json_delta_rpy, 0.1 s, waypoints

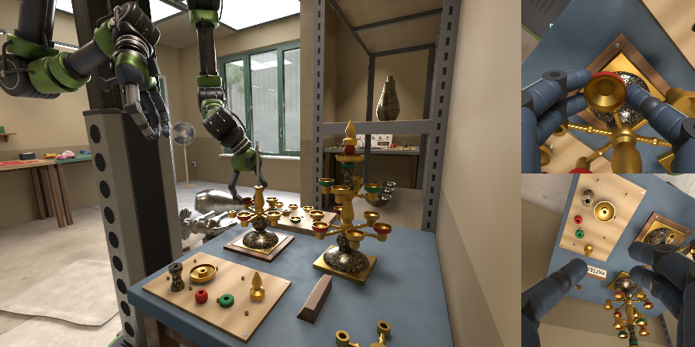R 300 -229 327, 19 10 -98, -49 87 0, 35, tips 0 -26 145, 12 25 146, -12 25 146. L 336 43 116, -2 1 -100, 77 64 -1, 27, tips 0 22 145, 12 -22 146, -12 -23 146. Base. Camera 748 -556 333, -51 84 -19, 86 51 -3

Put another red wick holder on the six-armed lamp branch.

{"right": {"position": {"x": -0.1, "y": -0.1, "z": 0.1}, "grip": 0.27, "thumb": {"thumb_x": 0.0, "thumb_y": -0.1, "thumb_z": 0.0}, "index": {"index_x": 0.0, "index_y": -0.3, "index_z": -0.3}, "middle": {"middle_x": 0.0, "middle_y": -0.7, "middle_z": -0.1}}, "left": {"position": {"x": -0.4, "y": -0.5, "z": 1.2}, "grip": 0.10, "thumb": {"thumb_x": 0.0, "thumb_y": 1.0, "thumb_z": 0.0}, "index": {"index_x": 0.0, "index_y": 1.0, "index_z": 0.0}, "middle": {"middle_x": 0.0, "middle_y": 1.0, "middle_z": 0.0}}, "base": {"forward": 0.3, "left": 0.2, "turn_left": 0.0}}
